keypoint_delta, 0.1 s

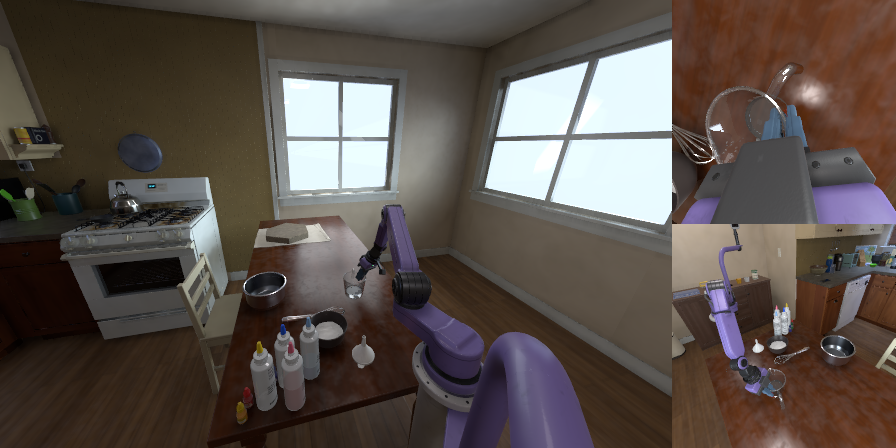R 120 631 978, -38 90 19, 71 16 69, 11. Camera 709, 0 33 94, 100 0 0

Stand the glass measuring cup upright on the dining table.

R500501500477495477523505523
